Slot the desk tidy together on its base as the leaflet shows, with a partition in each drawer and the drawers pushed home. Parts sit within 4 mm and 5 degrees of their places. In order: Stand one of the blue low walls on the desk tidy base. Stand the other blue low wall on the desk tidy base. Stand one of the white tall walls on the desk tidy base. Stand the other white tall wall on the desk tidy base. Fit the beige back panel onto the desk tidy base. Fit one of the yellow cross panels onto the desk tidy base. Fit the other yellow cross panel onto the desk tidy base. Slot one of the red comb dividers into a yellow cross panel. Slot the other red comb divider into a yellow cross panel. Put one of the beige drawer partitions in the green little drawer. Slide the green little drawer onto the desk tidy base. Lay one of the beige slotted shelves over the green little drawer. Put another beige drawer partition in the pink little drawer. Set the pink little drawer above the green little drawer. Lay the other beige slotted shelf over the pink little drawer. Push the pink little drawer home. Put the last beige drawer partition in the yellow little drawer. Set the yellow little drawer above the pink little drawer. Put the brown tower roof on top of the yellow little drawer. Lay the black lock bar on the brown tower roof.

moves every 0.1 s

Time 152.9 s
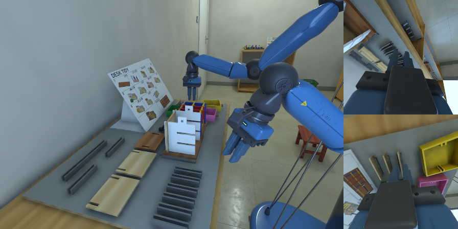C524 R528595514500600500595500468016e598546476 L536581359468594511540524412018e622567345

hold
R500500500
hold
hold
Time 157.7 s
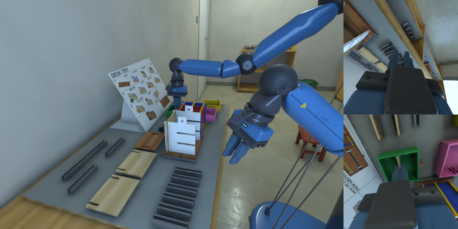C524 R506599489500600499595500467003e583537467 L536581359468594511540524412018e622569345

R499510500
R500505500
hold
hold
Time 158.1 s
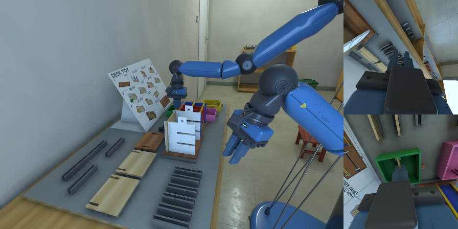C524 R506602490499600500595500467003e583537467 L536581359468594511540524412018e622569345

R500500500500500500525
hold
hold
hold
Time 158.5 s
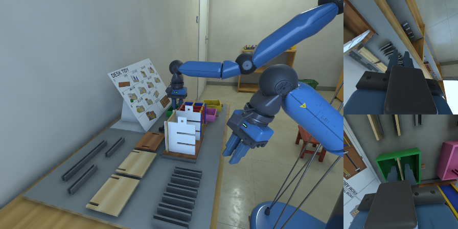C524 R506602490500600500595500467028e583537467 L536581359468594511540524412018e622569345

hold
hold
R500497500500499500500
R500486500501496500500
R500476500502492501500
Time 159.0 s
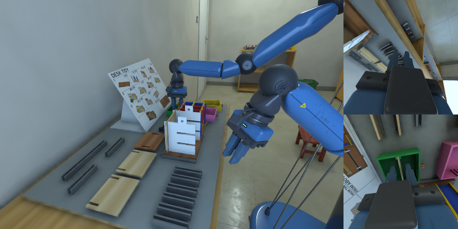C524 R506599490499600500595501470028e583537467 L536581359468594511540524412018e622569345

R502480500504483502500
R504489500506474503500
R508494498507470503500
R513495496507469503500
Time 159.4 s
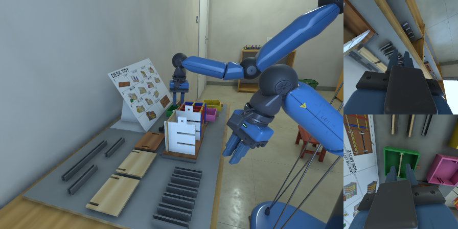C524 R507593490495600506600505499028e588543464 L536581359468594511540524412018e622569345

R519495495507469504500
R524495494506469504500
R524497493506470503500
R521499493507470503500
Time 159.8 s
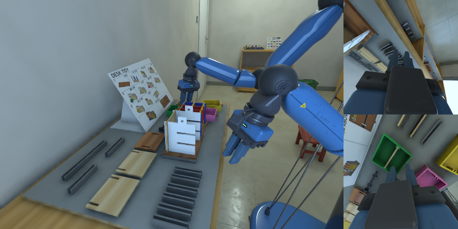C524 R517591486483598512586508551028e601555460 L536581359468594511540524412018e622569345

R516502495507470503500
R511503497507471503500
R506504498506474503500
R503504499505477503500
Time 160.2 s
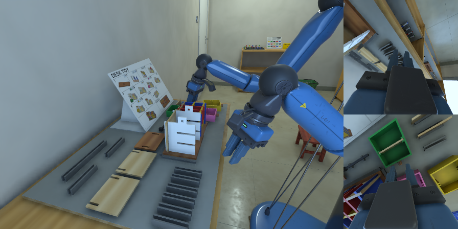C524 R522592484473595513555504584028e612561458 L536581359468594511540524412018e622569345

R501504499504481502500
R500504500503486502500
R499504500502491501500
R500504499501495500500
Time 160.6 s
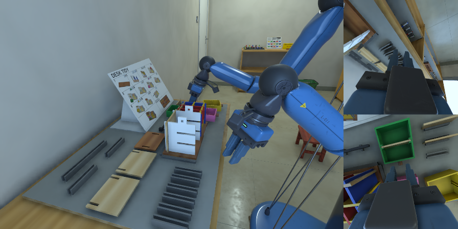C524 R522593484468594511535501593028e615562458 L536581359468594511540524412018e622569345

hold
R500501500
hold
hold
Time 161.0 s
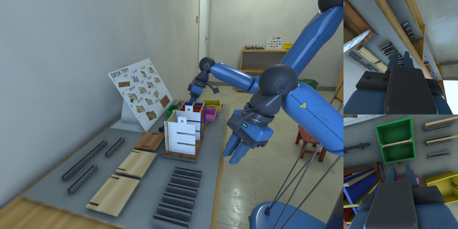C524 R522594484468594510533501595028e615562457 L536581359468594511540524412018e622569345

R499509500
R497519500
R497521501
R497518501
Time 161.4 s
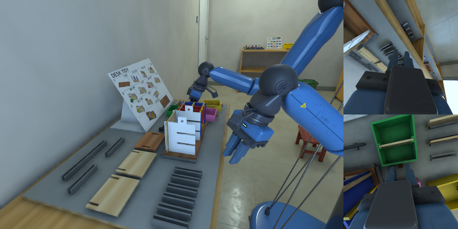C524 R521601484468594510533501594028e616562457 L536581359468594511540524412018e622569345

R499510500
R500503500501499501500
hold
R500499500500500500500
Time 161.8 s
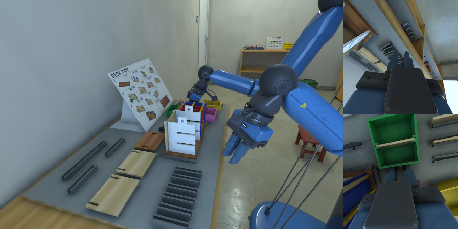C524 R521604484467594511532500595028e616563457 L536581359468594511540524412018e622569345

hold
R500500500500500500472
hold
hold
